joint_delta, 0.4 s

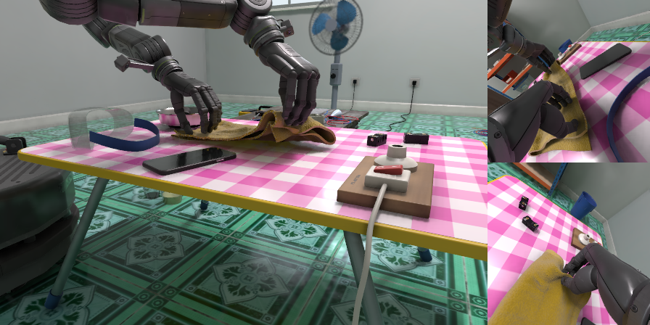R joints 70 13 -22 52 -11 -75 71, 743 -329 393, 0 0 -100, 55 -84 0, 3, tips 14 34 125, 21 51 126, 3 52 125, -13 47 122, -27 49 109. L joints 71 2 -82 67 18 -28 32, 573 -176 354, 16 -21 -97, -58 77 -26, 36, tips 15 -23 123, 21 -74 125, 4 -74 125, -13 -74 122, -28 -77 109. Torso joints 18. Camera 479 -911 492, 25 92 -28, 96 -27 -1

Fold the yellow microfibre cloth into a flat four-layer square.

R500500500501500500500497t505535484i498481491m501492496r500500500l500500500 L494507502509494498501512t501512501m500500500r500500500l500500500
